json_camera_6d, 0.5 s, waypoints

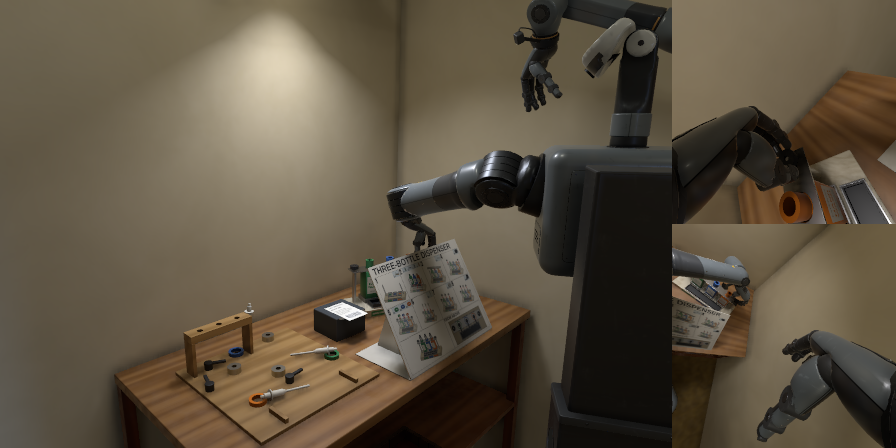R 540 -322 1209, 36 93 3, -11 1 99, 96, tips 17 -13 122, 29 106 123, 6 107 125, -18 107 121. L 314 109 1667, -1 97 23, -85 11 -52, 25, tips 17 -25 124, 25 -67 125, 6 -65 124, -13 -42 57. Base. Camera 653, -1 -97 -23
{"right": {"position": [0.540, -0.322, 1.209], "rotation": [-0.925, 0.364, -0.106, -0.111, 0.008, 0.994], "gripper": 0.096, "thumb": [0.017, -0.013, 0.122], "index": [0.029, 0.106, 0.123], "middle": [0.006, 0.107, 0.125], "ring": [-0.018, 0.107, 0.121]}, "left": {"position": [0.314, 0.109, 1.667], "rotation": [0.530, 0.196, -0.825, -0.848, 0.112, -0.518], "gripper": 0.025, "thumb": [0.017, -0.025, 0.124], "index": [0.025, -0.067, 0.125], "middle": [0.006, -0.065, 0.124], "ring": [-0.013, -0.042, 0.057]}, "base": [0.000, 0.000, 0.000]}

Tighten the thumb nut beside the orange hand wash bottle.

{"right": {"position": [0.540, -0.322, 1.209], "rotation": [-0.926, 0.364, -0.102, -0.109, 0.002, 0.994], "gripper": 0.096, "thumb": [0.017, -0.013, 0.122], "index": [0.029, 0.106, 0.124], "middle": [0.006, 0.107, 0.125], "ring": [-0.018, 0.107, 0.121]}, "left": {"position": [0.314, 0.110, 1.669], "rotation": [0.924, 0.097, -0.370, -0.382, 0.204, -0.901], "gripper": 0.033, "thumb": [0.017, -0.021, 0.124], "index": [0.025, -0.071, 0.125], "middle": [0.006, -0.070, 0.124], "ring": [-0.013, -0.041, 0.058]}, "base": [0.000, 0.000, 0.000]}
